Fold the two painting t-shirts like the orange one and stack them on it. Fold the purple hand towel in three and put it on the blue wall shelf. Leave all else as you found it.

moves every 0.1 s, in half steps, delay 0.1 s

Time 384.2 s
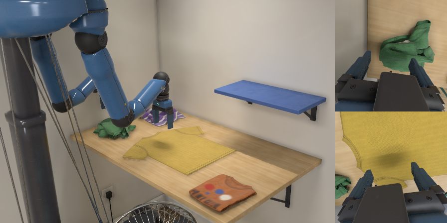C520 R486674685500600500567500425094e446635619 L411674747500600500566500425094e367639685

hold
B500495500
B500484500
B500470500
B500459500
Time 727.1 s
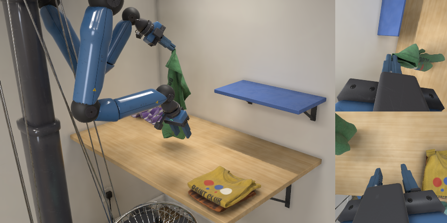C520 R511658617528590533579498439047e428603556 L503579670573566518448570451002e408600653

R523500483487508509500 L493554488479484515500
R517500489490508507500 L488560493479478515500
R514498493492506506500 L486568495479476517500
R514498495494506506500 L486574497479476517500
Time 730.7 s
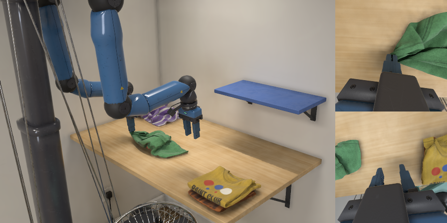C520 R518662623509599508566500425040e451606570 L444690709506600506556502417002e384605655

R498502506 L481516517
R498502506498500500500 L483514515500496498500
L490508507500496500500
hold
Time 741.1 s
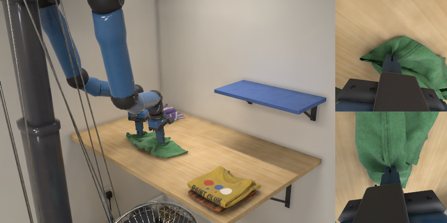C520 R484687668510598516553481583003e454604587 L456694707502600505593500463002e394603662

hold
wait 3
R500492500 L500492500500496500500
R502484498 L500482500500492500500
R504480498500502500500 L500476500500490498500
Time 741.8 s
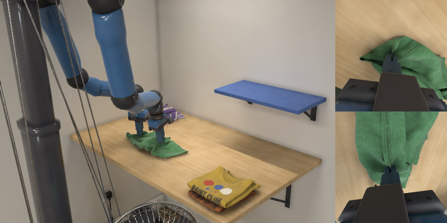C520 R484686668510598516553481583003e454604586 L456693707502600505594500466002e394603661

R504478498 L500474498500488498500
R506476496498502500500 L500470500500486498500
R508474496498504500500 L502466502500486498500
R508470496 L502462502500484498500
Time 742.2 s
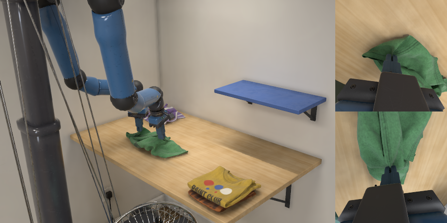C520 R485681668511598515554481582003e454604585 L456686707503600506597498474002e391604659

R510468495500502500500 L502460502500482496500
R512464493500504500500 L504456502500482496500
R515462491 L504454502500480496500
R517458491500504498500 L504450502500478496500
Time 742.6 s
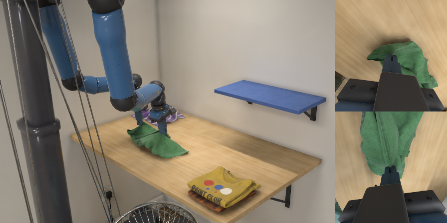C520 R488674667511598515556481580003e454604583 L457677708505600507599496488002e389605658

R519456491500504498500 L506446502498476494500
R525454487502506498500 L510444503498474492500
R529450484502506498500 L514440503499472490500
R533448482502506498500 L516436501499472488500
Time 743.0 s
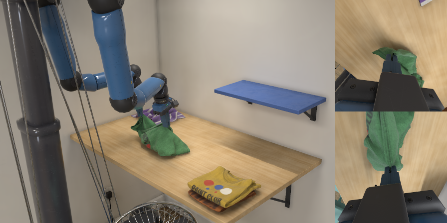C520 R492665665513598516558480579003e454605581 L458667709509599507600491504002e388605657

R535446480502506496500 L518434499497470488500
R537444480502506496500 L520432499497470490500
R539442480502506496500 L522430501499472488500
R541442482502506494500 L522430501499476486500
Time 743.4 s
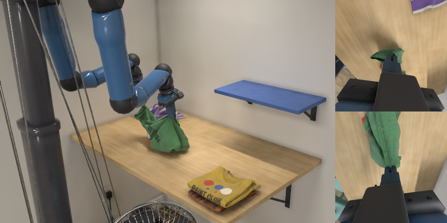C520 R500652660516597518562476575003e454605579 L462650709517598509594482529002e389605657

R541442482504506492500 L524428501497480484500
R541442482507508490500 L526426502497484482500
R543440483507508490500 L526426502497486480500
R545440485507506490500 L528426500497486480500
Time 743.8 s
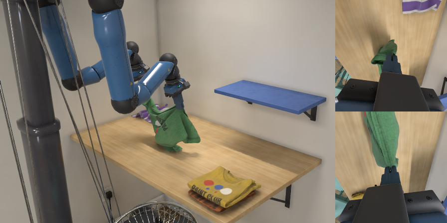C520 R508640656521596520564471571003e455605579 L467636709526596510587472541002e390604658

R545440487507506490500 L530426500497486480500
R543440487507506490500 L530426502499486480500
R541442488507506488500 L530426502499488480500
R537442492507506488500 L530426502499488482500
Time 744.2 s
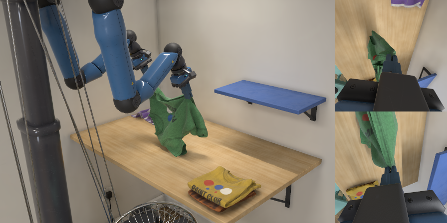C520 R519625653530592524564462566003e458604581 L474618709541590513575459551003e394603661

R532442494507506488500 L526430504499490482500
R530444496507504488500 L526430506499492480500
R528446498507504488500 L526432506501494480500
R526446500507504486500 L526434506503496482500
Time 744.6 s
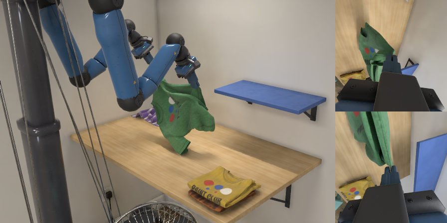C520 R527613652539588528563453562003e461604584 L480602710553584515565449556003e399602665

R524448499507502486500 L524438503503498482500
R524450497507502486500 L524438503503498482500
R522452499507502488500 L522440505503498484500
R520456501507502488500 L520444505501498484500
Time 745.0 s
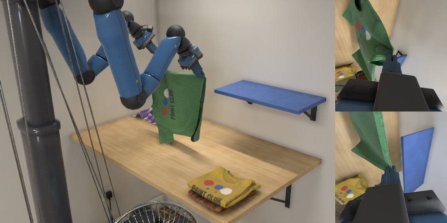C520 R532602652548582531559444558003e463603586 L485588711563576518556440556003e403600668

R518458501507502488500 L520448505501496484500
R516460501505502490500 L518450505503496486500
R516462501505502490500 L516454503503498486500
R512466503505502490500 L516458503503498488500
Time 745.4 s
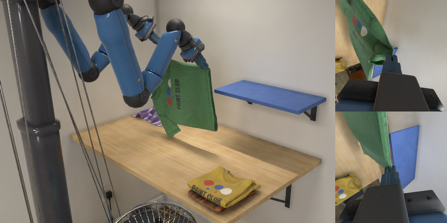C520 R536593652554577534555437555003e466602588 L490577712570568521548433557003e407598670

R510470503504500492500 L514464505501498490500
R508472502504500492500 L512466503501498490500
R508476502 L510472503503500490500
R504486500502500496500 L506484500
